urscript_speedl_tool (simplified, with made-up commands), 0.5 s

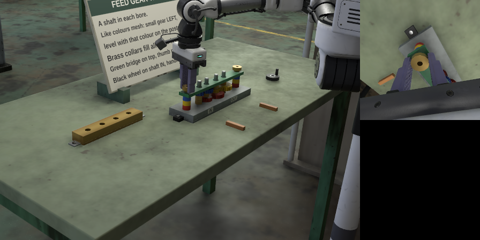R 40 495 1329, 0 100 0, -52 0 86, 29. Base. Camera 1411, 2 41 91, 100 -4 0

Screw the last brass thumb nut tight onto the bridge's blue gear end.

speedl(in_tool([0.000, 0.000, 0.000, 0.01, 0.01, 0.09]), a=5)
rq_move(154)
set_base([0.000, 0.000, 0.000])
